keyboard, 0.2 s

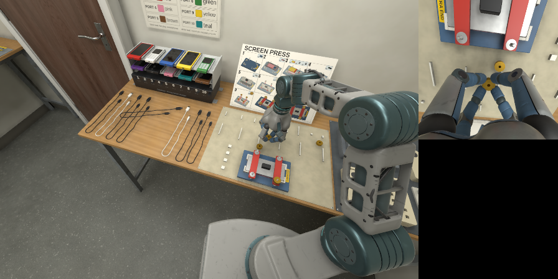R 258 625 485, 0 100 1, -55 -1 83, 20, tips 0 -18 157, 19 0 157, 0 21 157, -20 0 157. Base. Camera 690, 0 80 60, 100 0 0

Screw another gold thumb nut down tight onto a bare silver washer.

> a13 r16 s24 q19 x14
